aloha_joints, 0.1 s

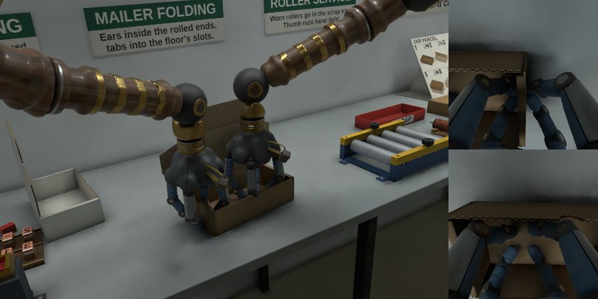R joints 29 63 -115 88 60 -65 18, 611 -60 822, 4 0 -100, 60 80 2, 34, tips 0 -27 179, 28 -3 179, 0 26 179, -26 0 179. L joints 40 60 -116 95 51 -67 32, 594 101 822, 9 -4 -100, -78 62 -10, 13, tips 0 18 174, 16 -2 172, 3 -15 173, -16 2 174. Torso joints 528. Base. Camera -94 362 1283, 83 -41 -38, -47 -88 -8
[0.691, 1.042, -2.024, 1.656, 0.885, -1.164, 0.557, 0.07, 0.000, 0.018, 0.174, 0.016, -0.002, 0.172, 0.003, -0.015, 0.173, -0.016, 0.002, 0.174, 0.508, 1.105, -2.012, 1.528, 1.041, -1.143, 0.314, 0.17, 0.000, -0.027, 0.179, 0.028, -0.003, 0.179, 0.000, 0.026, 0.179, -0.026, 0.000, 0.179, 0.528, 0.000, 0.000, 0.000]

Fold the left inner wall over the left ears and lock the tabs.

[0.690, 1.040, -2.023, 1.653, 0.887, -1.161, 0.556, 0.08, 0.000, 0.020, 0.174, 0.018, -0.001, 0.172, 0.003, -0.017, 0.173, -0.018, 0.002, 0.174, 0.511, 1.092, -2.028, 1.519, 1.010, -1.118, 0.318, 0.19, 0.000, -0.030, 0.181, 0.037, -0.012, 0.182, 0.000, 0.026, 0.179, -0.027, 0.000, 0.179, 0.527, 0.000, 0.000, 0.000]
